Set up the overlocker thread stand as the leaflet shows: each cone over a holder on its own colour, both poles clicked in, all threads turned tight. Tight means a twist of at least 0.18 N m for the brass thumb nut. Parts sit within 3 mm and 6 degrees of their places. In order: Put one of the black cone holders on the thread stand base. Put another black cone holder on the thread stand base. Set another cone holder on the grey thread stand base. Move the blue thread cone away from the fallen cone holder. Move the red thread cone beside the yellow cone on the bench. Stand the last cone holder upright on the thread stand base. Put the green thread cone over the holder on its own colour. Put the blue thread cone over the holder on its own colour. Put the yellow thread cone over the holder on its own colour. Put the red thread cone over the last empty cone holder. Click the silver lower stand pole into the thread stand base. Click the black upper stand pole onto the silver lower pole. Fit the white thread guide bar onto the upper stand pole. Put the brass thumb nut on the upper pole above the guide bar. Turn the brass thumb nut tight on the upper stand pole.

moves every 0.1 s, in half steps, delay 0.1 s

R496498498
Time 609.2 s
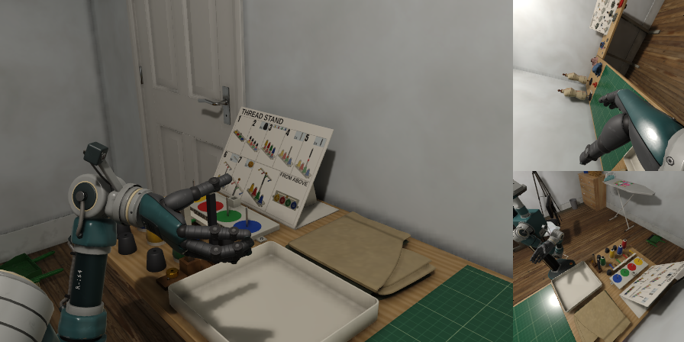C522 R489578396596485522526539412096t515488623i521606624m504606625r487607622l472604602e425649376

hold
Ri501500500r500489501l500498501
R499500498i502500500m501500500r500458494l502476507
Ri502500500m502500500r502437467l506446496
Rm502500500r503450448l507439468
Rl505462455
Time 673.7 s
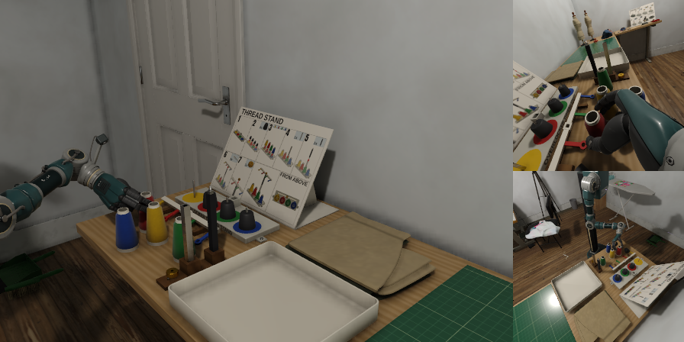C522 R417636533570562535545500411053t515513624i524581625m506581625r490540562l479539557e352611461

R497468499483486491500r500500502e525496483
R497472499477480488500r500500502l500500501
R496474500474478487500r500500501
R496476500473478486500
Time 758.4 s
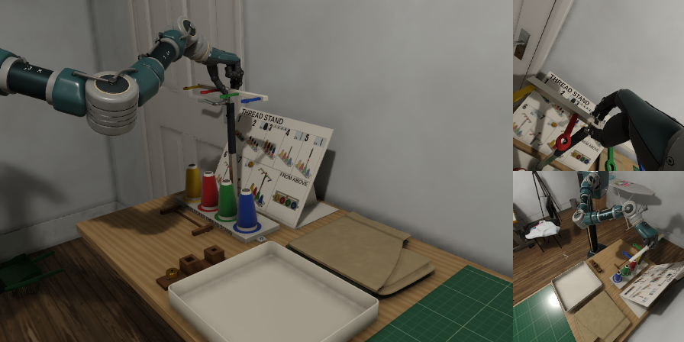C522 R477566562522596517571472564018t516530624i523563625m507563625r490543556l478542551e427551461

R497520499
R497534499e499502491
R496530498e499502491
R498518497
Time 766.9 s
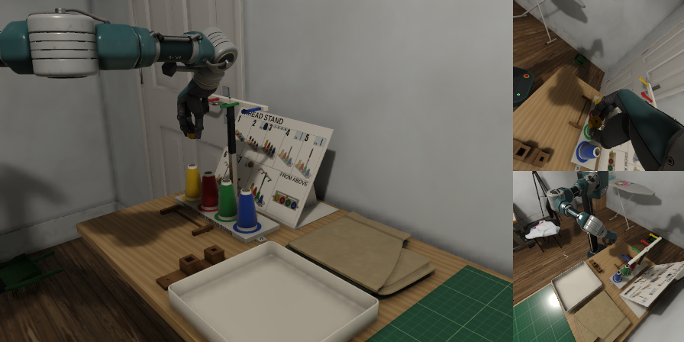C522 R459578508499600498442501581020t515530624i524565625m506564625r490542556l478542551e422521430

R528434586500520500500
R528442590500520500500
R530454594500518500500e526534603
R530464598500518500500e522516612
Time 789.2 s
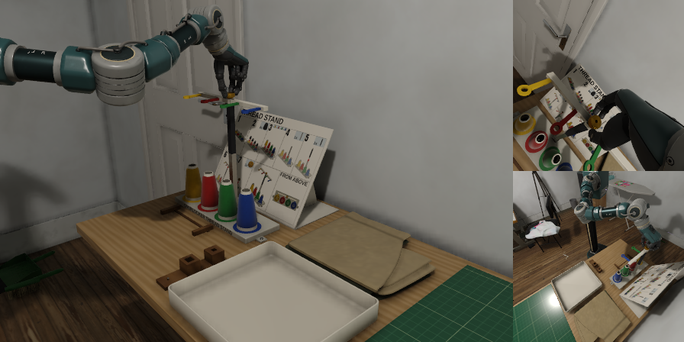C522 R477568561500600499544501590028t515526624i524569626m507569625r490541557l478541551e430538469

R496500500499406498500t500504500m500496500
R494500501499416498500t500506500i499499500m500495500
R494500497499452498500t500502499i499497499m500498499
R494498497500496500500t500508498i499495499m500497499r500500499l500500499
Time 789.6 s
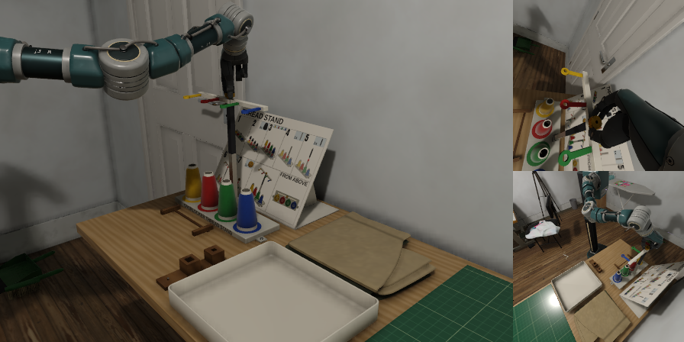C522 R478568562500600499479501598023t516528625i524566626m507566626r490540566l479539559e429537483

R497496495500544500500t500514496i499493498m499495498r500500497l500500497e505508450
R497496495502578499500t501516495i499492498m499494497
R495494496503592501500r500500497l501500497
R495494499503594501500t502514496m500492497r500500497
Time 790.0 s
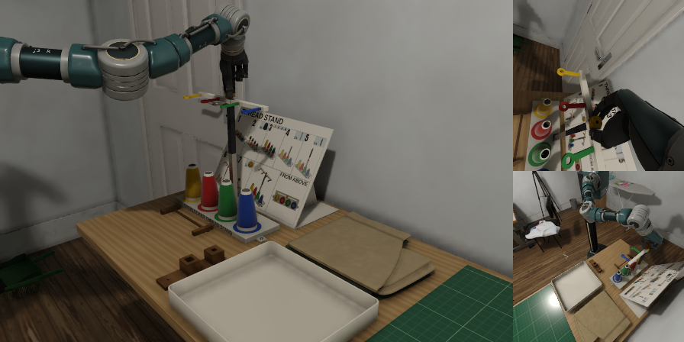C522 R477568561500600499502501600021t514530624i524565626m506566625r490541564l479539557e430537475

R496494500503596501500l501500498
R496494500503598501500r500500497l500500498
R497494499503600501500
R497494499501606502500i499491497r500500497l500500498
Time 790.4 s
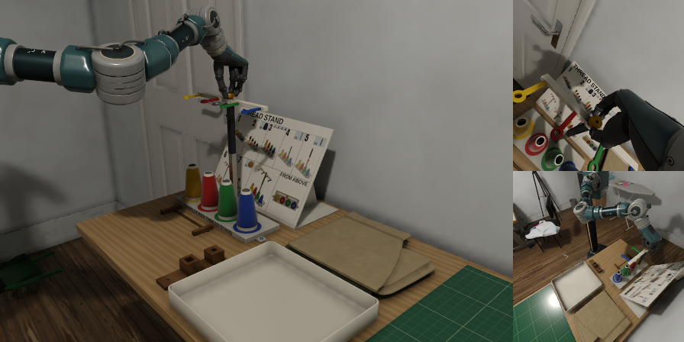C522 R477569561500600499566501575021t515530624i524565626m506566625r490540561l479540555e431538468

R496496498502610503500
R496496498502614503500
R495496499501604502500t501510497i499494498m500495498r500501499l500501499
R494496497500562500500t500503500i499498500m500499500r500501500l500501500
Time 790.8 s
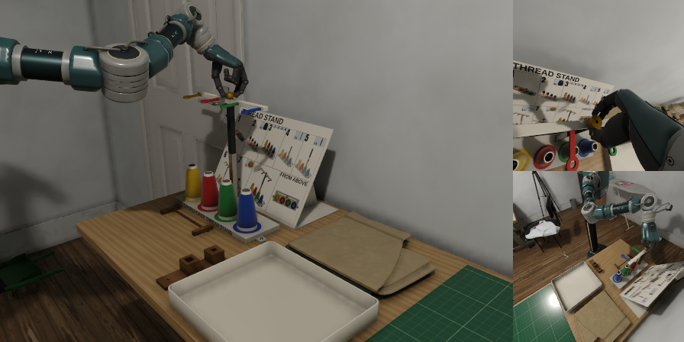C522 R477569561499600500600501505021t515530624i525565625m506565625r491540558l479540553e429539482

R495496496499510498500t500499500i500501500m500501500r500500501l500500501
R497496495499452498500i500502500m500501500
R497496495499408498500t500499500i500502500m500502500
R498496497499388498500t500498500i500502500m500503500
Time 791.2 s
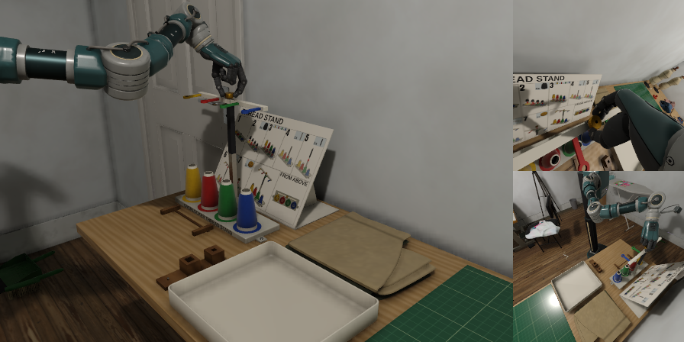C522 R477568562500600500600500492024t515528625i525567626m507567625r491540559l479540553e428539485

R497498499498386497500m500502500e508490428
R495498503500392496500i500501500
R497498502501398497500
R497498499502402499500
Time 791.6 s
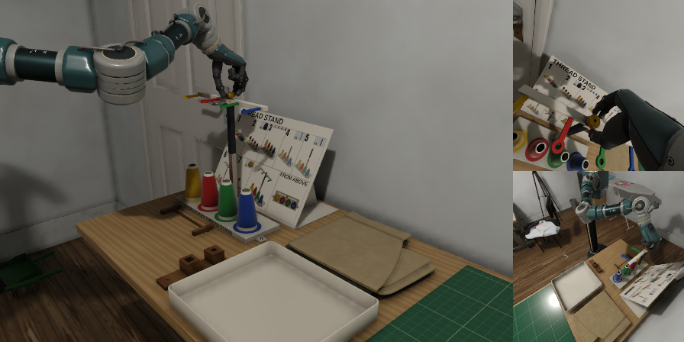C522 R477568561500600498576501566028t515526625i525569626m507569625r491540559l479540553e430538470

R499498498502404499500t500499500
R497500499501404497500t500505500i499493500m500495500r499500507l500499506
R496500500499404498500
R496500500499412498500t500505500i499496500m500494500
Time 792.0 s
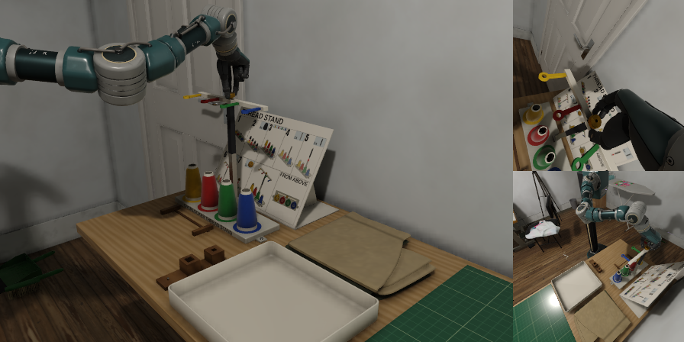C522 R477568561500600499514501599027t515527625i525568626m507568626r490540560l479539555e430538473

R493500500499444498500t500502499i499495498m500499499r500500502
R494500497501486497500t501508497i499494498m500497498r500500499l501500499
R496498493500536500500t501515496i499492498m500496498r500500497l501500497
R497496495501574502500t502517495m500494498
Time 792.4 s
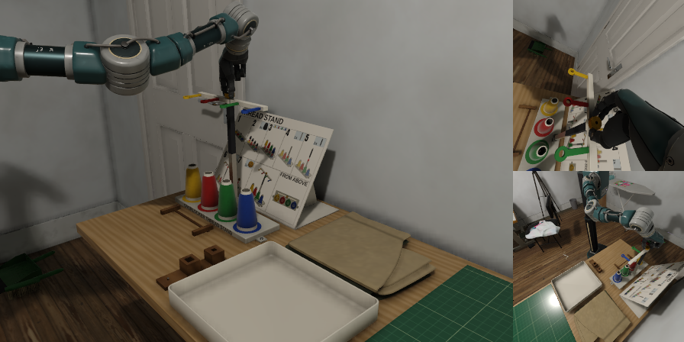C522 R477568562500600500474500597022t515527624i524565625m506565625r490540566l479539559e429536484

R496496498503590501500r500500497l501500497e506506424
R495496499503594501500t503514496i499492497r500500497
R495496499503596501500l501501498
R496494500503598501500i498491497m499492497r500500497l500500498
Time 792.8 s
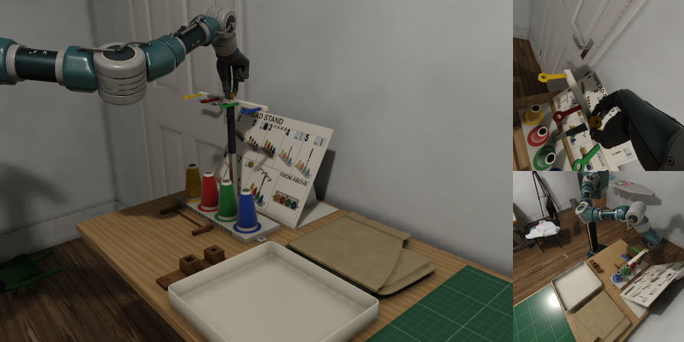C522 R477569561500600499533501595021t514530624i524565626m507566625r490540561l479539555e430538469

R497494499501600502500
R497496499501604502500i498491498r500501497l500500498
R497496499501610502500
R496496498501614502500
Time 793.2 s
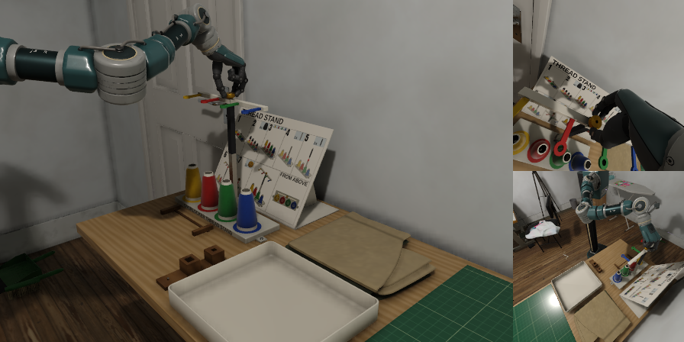C522 R477569561499600499587501548021t515530624i524565625m506566625r490540559l479539553e430538472

R495498499501608502500t502511497i499493498m500495498r500501499l500501499
R495496499500570500500t500504499i499497499m500498499r499500500l500501500
R495496496499522498500t500499500i500501500m500501500r500500501l500500501
R497496495499464498500t500499500i500501500m500501500l500499501
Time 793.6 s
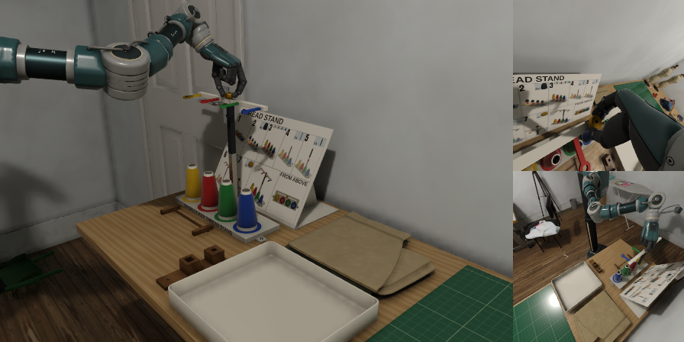C522 R477568562500600500598500480021t515529624i524566626m506566625r490541557l478540552e427539489

R497496495499416498500t500499500i500502500m500502500
R498496497499390498500t500498500i500502500m500503500
R497498499499386498500i500502500m500502500
R497498502499390498500
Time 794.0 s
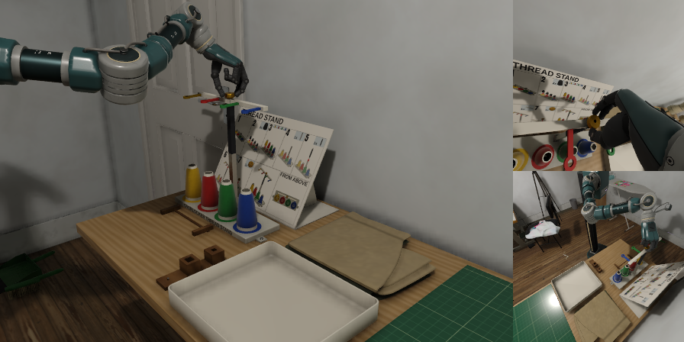C522 R477568561500600499596500527026t515527624i525569626m506568625r490541558l478539553e430540477

R497498502501396497500m500499500
R496498500501398497500e501494486
R497498499501400497500t500499500r500499502l501500502
R497496499501402497500t500504500i499493499m500496500r500499508l501500507
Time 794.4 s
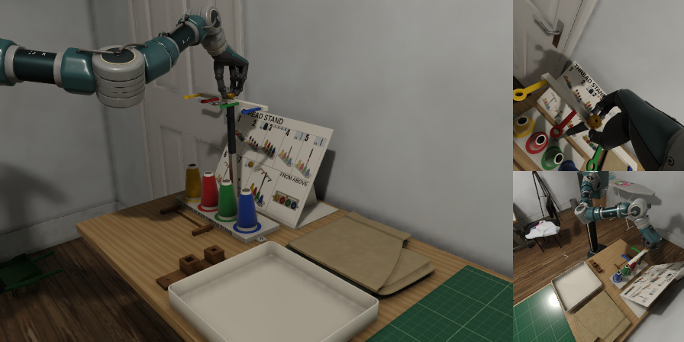C522 R477569561500600498550502586028t515526624i525570626m506568625r490541558l478539553e430539469

R496500500502404499500m500495500
R496500500501408497500t500504500i499498500m501500500
R495500499499440498500t500500499i500499500m500499500
R494498497499480498500t500506498i499497499m500497499r500500499l500500499
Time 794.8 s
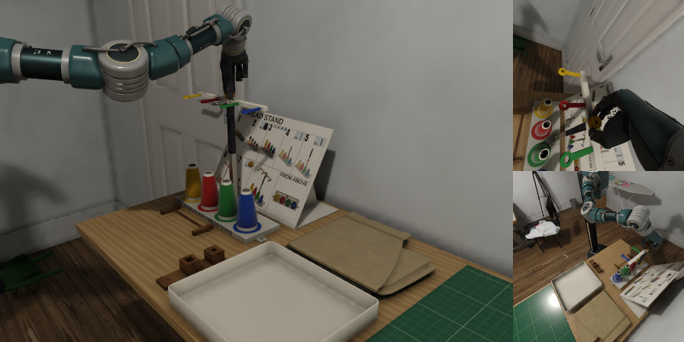C522 R478568561500600500483500598023t515528625i524566626m506566626r490540566l479539560e429537481

R497498495500532500500t501511497i499493498m500494498r500500497l500500497
R497496495502572499500t501515496i499493498m500493497
R495494496503590501500r500500497l501500497
R496494498503594501500r500500497e503500442
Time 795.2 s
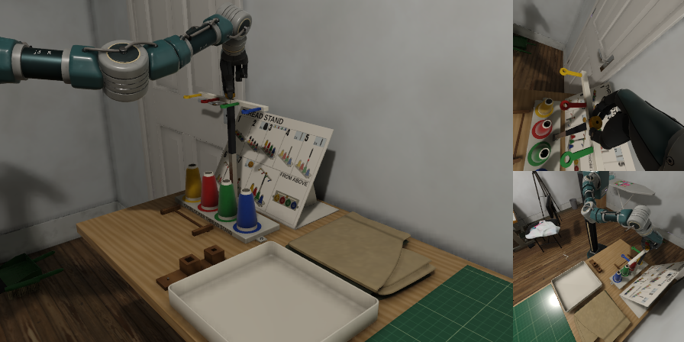C522 R477568561500600499498501600021t515529624i524565625m507566625r490540564l479539557e430539477

R497494499503596501500t502512497i499493498m499492497r500500497l501501498
R497494499503598501500r500500497l500500498
R497494499503602501500r500500497l500500498
R496494498502608503500
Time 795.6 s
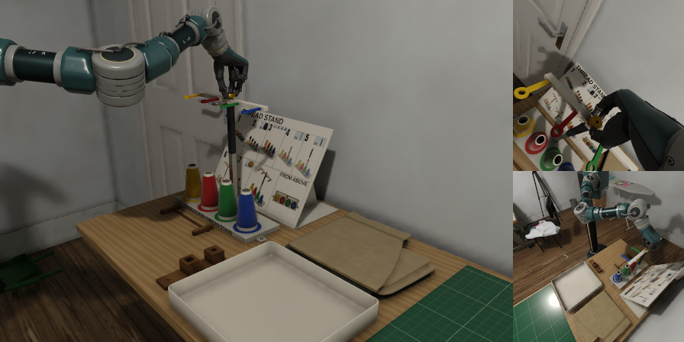C522 R477569561500600499562501578021t515530624i524565625m506566625r490540560l479540555e430539468

R496496498502612503500r500501498l500501498
R496496498501614502500
R496496498500608500500t500510497m500494498
R496496498500572500500t499508498i499494499m500495499r499501499l500501499
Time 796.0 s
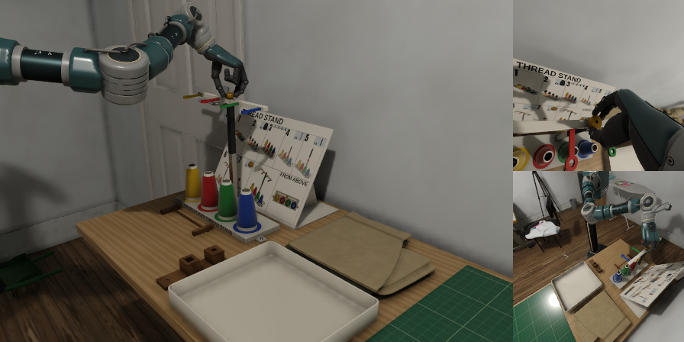C522 R477569561499600500600501509021t516530624i524565625m506565625r491540558l479540552e429540481

R495496496
R494496494500506500500i499495499r499501499l500501499
Rt500509498m500495498r500501499
Rt500511497i498494498m500495498r500502499
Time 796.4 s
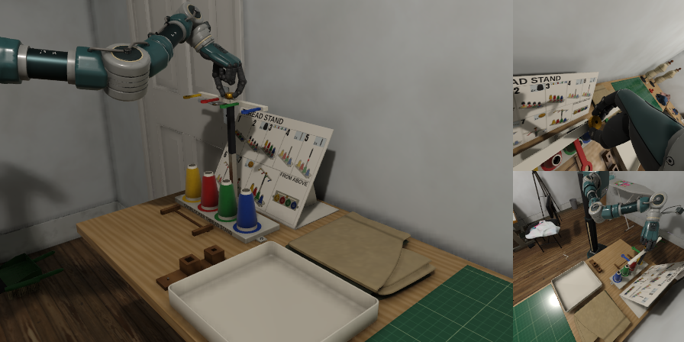C522 R477568562500600500597500477021t515529624i524565626m506565625r490541557l478541551e427540490

Rt500509497i499495498m500496498
R495498496500498500500t500503499i500498499m500498499r499500500
R495496496500492500500t500499500i501500500m500501500r500499500
R498496497500456500500t500498500i500501500
R498496497499412498500t499498500i499502500m500502500r500499500
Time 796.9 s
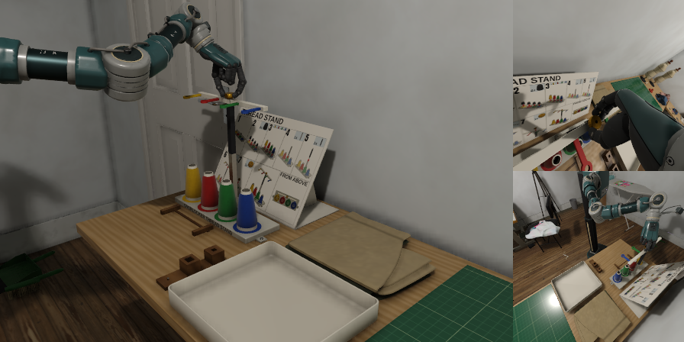C522 R477568561500600500598500478023t516528624i525566626m506566625r490542556l478542551e427540489

R498498497498390497500t500498500i499502500m500503500e514498410
R497498499499386498500t500498500i500502500
R497498502499388498500
R495498503501392497500
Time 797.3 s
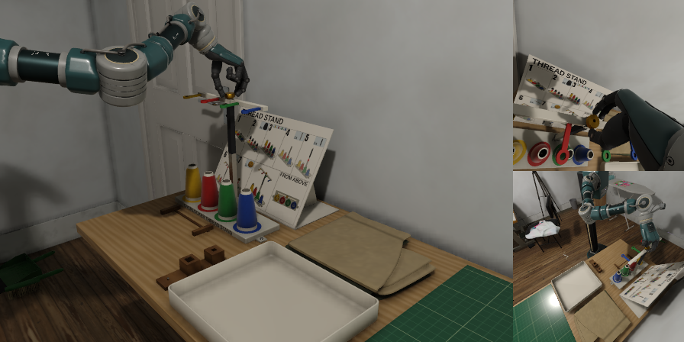C522 R478568560500600499589501546028t516526624i524569626m506569625r490541556l478542551e430540473

R496498500501396497500
R497498499501398497500r500500502l500499501
R497498499502400499500t499504500i499494500m500495500r500499510l501497509
R496500500502404499500
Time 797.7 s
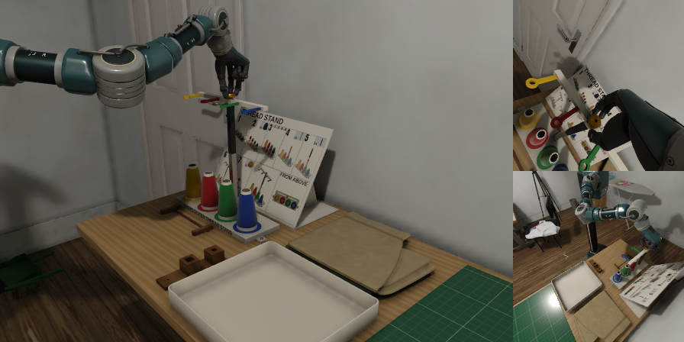C522 R477568561500600498532502595029t516525624i525570626m506569625r490541557l478541551e430540471

R494502501501412497500i499498500m500495500
R493500500499444498500t500504500m500501499
R494498497499484498500t500504499i499496499m500498499l500501500
R497498495500536500500t501510497i499492498m500495498r500500497l500501498e504510460
